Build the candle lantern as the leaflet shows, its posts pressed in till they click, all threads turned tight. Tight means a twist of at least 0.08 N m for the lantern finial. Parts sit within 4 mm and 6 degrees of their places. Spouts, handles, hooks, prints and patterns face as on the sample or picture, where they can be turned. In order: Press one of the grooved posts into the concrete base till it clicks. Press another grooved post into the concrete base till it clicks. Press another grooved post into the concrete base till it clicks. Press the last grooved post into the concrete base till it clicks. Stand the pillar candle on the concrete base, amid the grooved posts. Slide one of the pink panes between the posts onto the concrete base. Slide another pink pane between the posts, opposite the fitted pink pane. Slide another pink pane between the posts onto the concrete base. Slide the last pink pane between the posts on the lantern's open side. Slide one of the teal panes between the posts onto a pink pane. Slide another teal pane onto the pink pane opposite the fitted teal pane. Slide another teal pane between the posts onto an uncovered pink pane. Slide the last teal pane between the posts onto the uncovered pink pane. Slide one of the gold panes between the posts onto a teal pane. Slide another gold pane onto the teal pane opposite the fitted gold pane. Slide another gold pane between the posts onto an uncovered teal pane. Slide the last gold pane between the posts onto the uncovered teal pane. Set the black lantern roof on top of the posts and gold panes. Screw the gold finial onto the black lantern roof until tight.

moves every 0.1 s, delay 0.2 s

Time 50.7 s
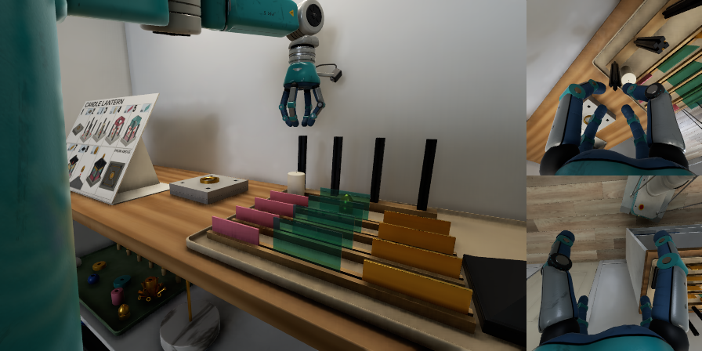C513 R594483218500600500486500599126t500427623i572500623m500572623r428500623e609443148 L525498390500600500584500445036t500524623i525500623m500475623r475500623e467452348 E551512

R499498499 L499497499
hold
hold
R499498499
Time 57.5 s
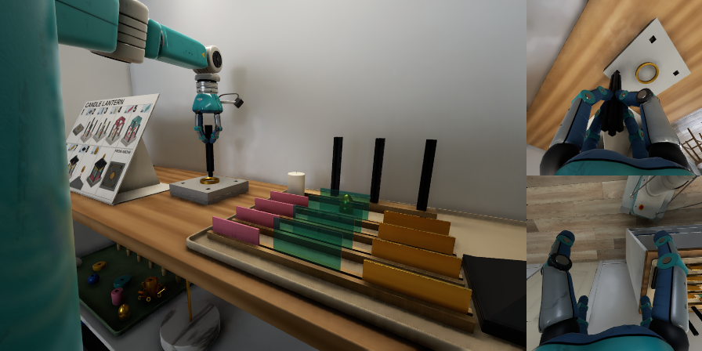C513 R593483218500600500486500599126t500427623i572500623m500572623r428500623e609443148 L464510421498600502581503441008t500511621i511500622m500489622r489500622e444461351 E551512

L500493498499500499500i460499457r540499459
Li460499457r540499459
Li460499457r540499459
Li460499457r540499459
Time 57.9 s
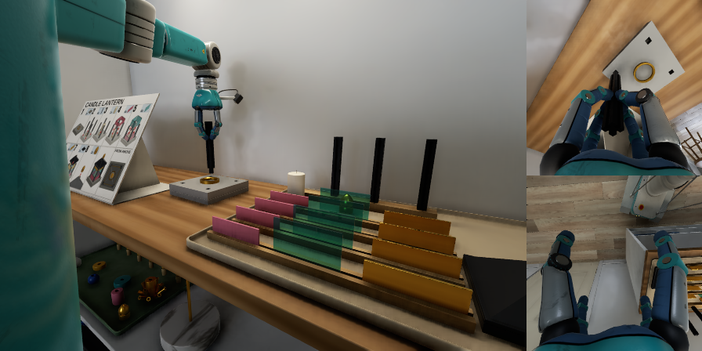C513 R593483218500600500486500599126t500427623i572500623m500572623r428500623e609443148 L464508421500600500580500441008t500511621i511500622m500489622r489500622e446461351 E551512

Li460499457r540499459
L499500499502500501500t500472476i460499457r540499459
L500502497503499502500i460499457r540499459
L499502497i460499457r540499459
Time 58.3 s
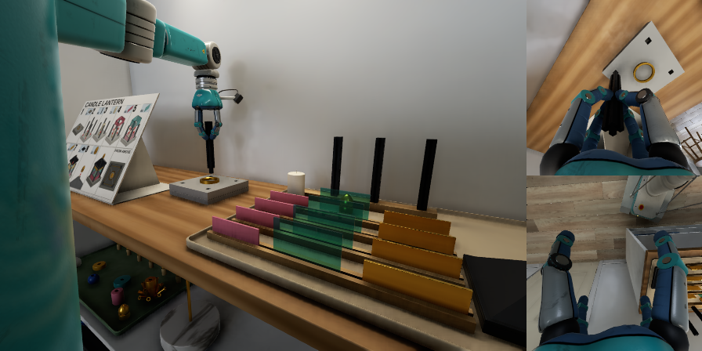C513 R593483218500600500486500599126t500427623i572500623m500572623r428500623e609443148 L464508421500600500580500440008t500511621i511500622m500489622r489500622e447461351 E551512

L499501498i460499457r540499459
L500502499i460499457r540499459
L499503500i460499457r540499459
L499505500i460499457r540499459
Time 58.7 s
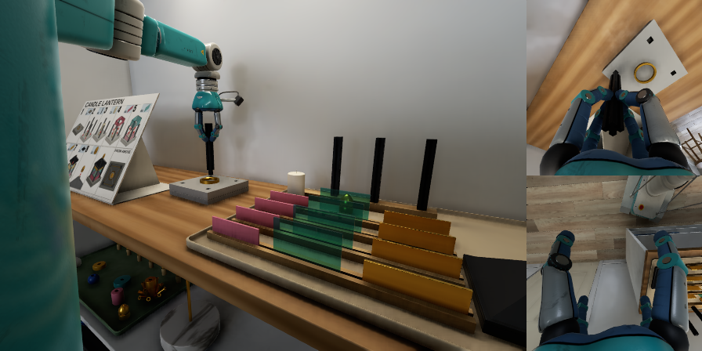C513 R593483218500600500486500599126t500427623i572500623m500572623r428500623e609443148 L464509420498600502581503441008t500511621i511500622m500489622r489500622e442460350 E551512

L500505500i460499457r540498459
L500503499i460499457r540498459
Li460499457r540498459
Li460499457r540498459
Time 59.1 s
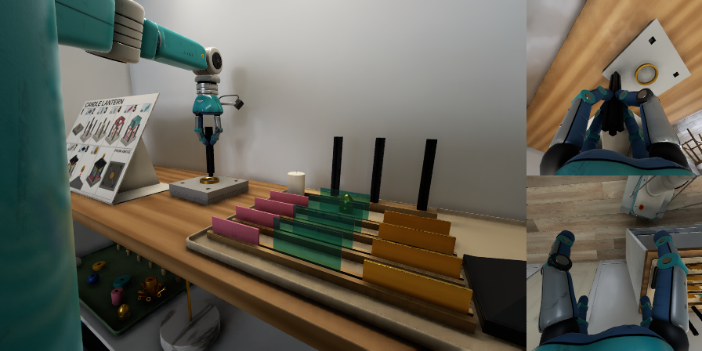C513 R593483218500600500486500599126t500427623i572500623m500572623r428500623e609443148 L464512420498600502581503441008t500511621i511500622m500489622r489500622e442461350 E551512

L499498500i460498457r540498459
Li460498457r540498459
Li460498457r540498460
L499499499i460498457r540498460
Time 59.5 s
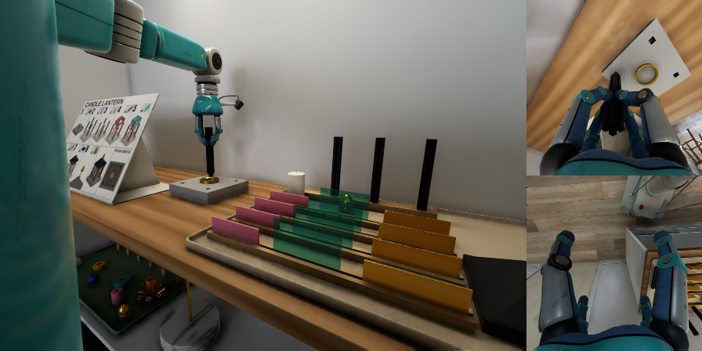C513 R593483218500600500486500599126t500427623i572500623m500572623r428500623e609443148 L464512420498600502581503441008t500511621i511500622m500489622r489500622e442461350 E551512

L499504499i460498457r540498460
L499510499i460498456r540498459
L500512500i460498456r540498459
L499512500i460498457r539498460
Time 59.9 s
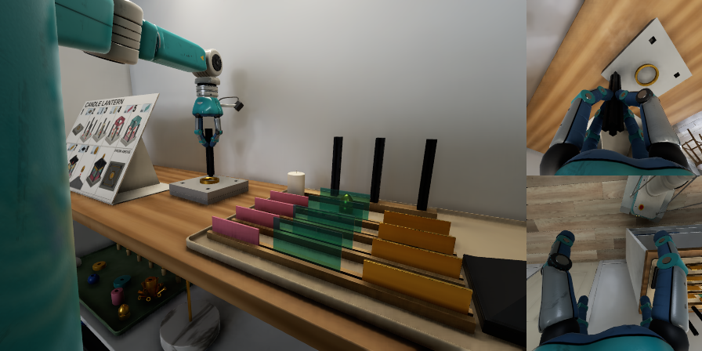C513 R593483218500600500486500599126t500427623i572500623m500572623r428500623e609443148 L464513420498600502581503441008t500511621i511500622m500489622r489500622e441461350 E551512

L499513500500500501500i460498457r539498460
Lt500471475m500540457r540500458
hold
hold
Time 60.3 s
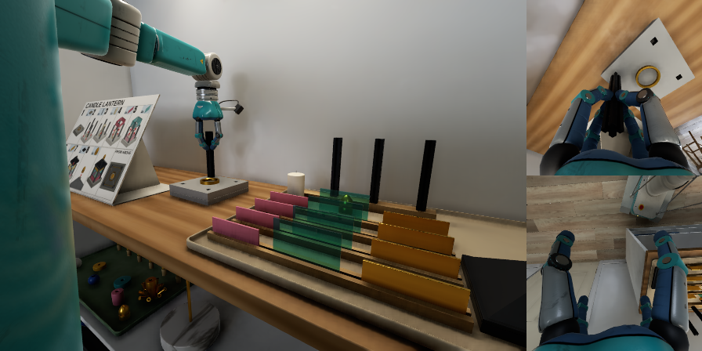C513 R593483218500600500486500599126t500427623i572500623m500572623r428500623e609443149 L464515420499600504581503442008t500511621i511500622m500489622r489500621e440462351 E551512

L499507501
L499502501
L499499500
L499496500
